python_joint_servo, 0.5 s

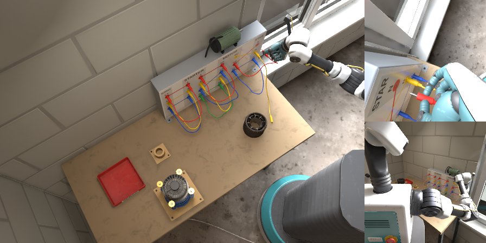R joints 25 51 93 41 -95 149, 516 -551 217, 78 17 -60, -44 -52 -73, 1, tips 17 35 106, 19 56 108, 7 45 62, -11 43 56, -22 42 51. Torso joints 422. Base. Camera 642 347 1418, 13 -37 -92, -97 -23 -5
arm.servo_j([0.434, 0.894, 1.620, 0.712, -1.662, 2.603])
arm.gripper.move(0.001)
arm.move_thumb(0.017, 0.035, 0.106)
arm.move_index(0.019, 0.056, 0.108)
arm.move_middle(0.007, 0.045, 0.062)
arm.move_ring(-0.011, 0.043, 0.056)
arm.move_little(-0.022, 0.042, 0.051)
torso.move(0.422)
base.move(0.000, 0.000, 0.000)

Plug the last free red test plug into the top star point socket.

arm.servo_j([0.490, 0.856, 1.537, 0.673, -1.652, 2.543])
arm.gripper.move(0.000)
arm.move_thumb(0.019, 0.040, 0.104)
arm.move_index(0.020, 0.050, 0.105)
arm.move_little(-0.022, 0.041, 0.051)
